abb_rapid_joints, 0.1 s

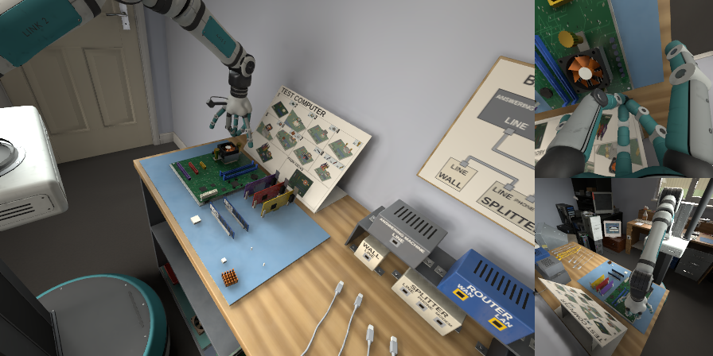R joints -12 51 74 0 55 -8, 703 134 101, 0 0 -100, 94 33 0, 5, tips 0 -10 145, 90 -29 145, 6 8 146, -7 9 146, -94 -31 143. Torso joints 672. Base. Camera 206 -556 581, 57 54 -62, 77 -62 17
MoveAbsJ [-11.7,50.9,73.6,0.0,55.2,-7.9], vmax, fine, tool0;
g_MoveTo 5.1;
Set_thumb [0.0,-10.1,145.3];
Set_index [89.6,-29.4,144.7];
Set_middle [6.3,8.2,146.1];
Set_ring [-7.0,8.6,145.5];
Set_little [-94.2,-30.7,143.1];
Set_torso [671.5];
Set_base [0.0,0.0,0.0];

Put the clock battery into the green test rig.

MoveAbsJ [-7.2,47.2,78.3,-0.1,54.3,10.7], vmax, fine, tool0;
g_MoveTo 0.0;
Set_thumb [0.0,1.3,137.9];
Set_index [90.1,-29.7,144.5];
Set_middle [-1.0,-1.2,138.8];
Set_ring [-0.4,0.1,139.0];
Set_little [-91.7,-29.8,144.2];
Set_base [0.1,0.0,0.0];
